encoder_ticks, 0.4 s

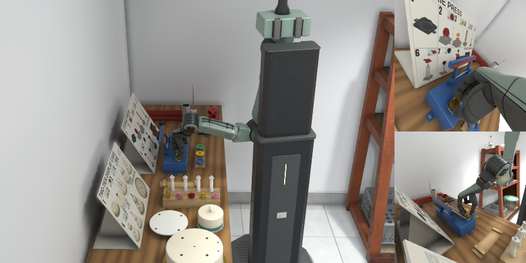R joints -97 5 108 -38 -104 72, 149 463 108, 0 1 -100, 98 22 0, 19, tips 16 36 148, 32 74 149, 8 74 150, -13 50 69. Torso joints 730. Base. Camera -1984 663 1388, 87 -12 -48, -14 -99 0
946,2102,3282,1612,865,2865,19,16,36,148,32,74,149,8,74,150,-13,50,69,730,0,0,2048

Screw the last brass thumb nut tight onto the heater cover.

952,2019,3442,1641,951,2691,43,19,24,148,31,89,149,8,88,150,-13,49,77,730,0,0,2048
